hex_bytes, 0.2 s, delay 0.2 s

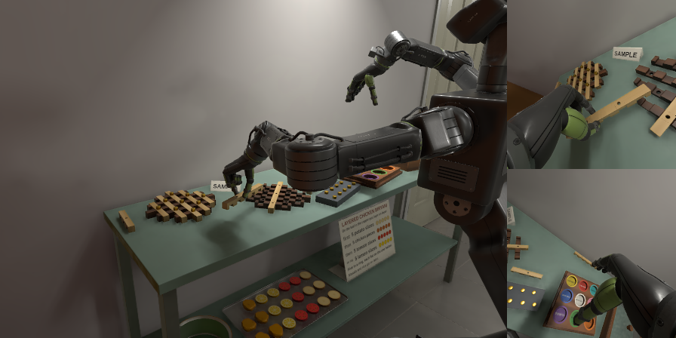R 399 155 1251, 0 100 1, -60 -1 80, 96, tips 15 -12 123, 21 106 124, 4 106 125, -13 107 122, -28 104 102. L -41 395 942, 0 100 1, 86 1 -51, 6, tips 15 -31 124, 16 -60 125, 6 -45 63, -10 -42 56, -22 -42 51. Base. Camera 484, 0 32 95, 100 0 0

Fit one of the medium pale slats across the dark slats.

800800800800800800000800800800800800800800800800800800800800800800A4981D84C80780A6D5FFF800800800800800800800800800800800800800800800800800800
